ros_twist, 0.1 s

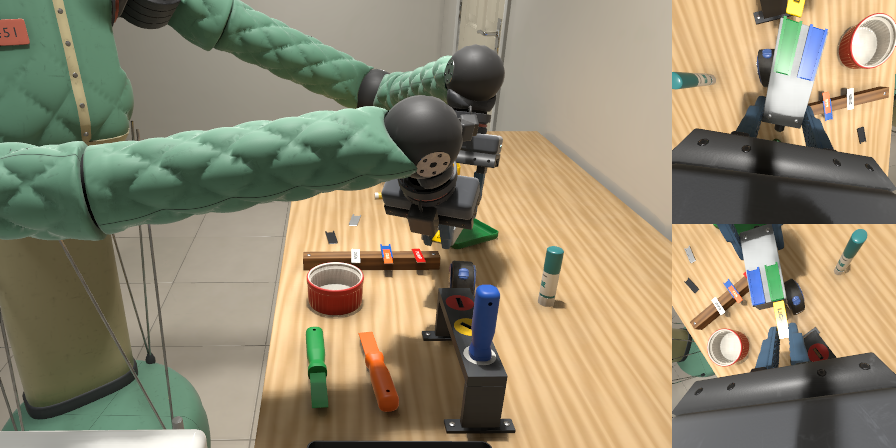R 808 316 150, -25 50 -83, 90 44 0, 14. L 734 439 135, 11 -23 -97, -90 -44 0, 49. Camera 1261 -233 497, -70 57 -42, 63 78 0

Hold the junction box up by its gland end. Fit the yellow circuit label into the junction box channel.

right_twist: {linear: {x: -0.004, y: 0.007, z: 0.000}, angular: {x: 0.00, y: 0.01, z: 0.04}}
right_gripper: {position: 0.009}
left_twist: {linear: {x: 0.000, y: 0.000, z: 0.000}, angular: {x: 0.00, y: 0.00, z: 0.00}}
left_gripper: {position: 0.039}
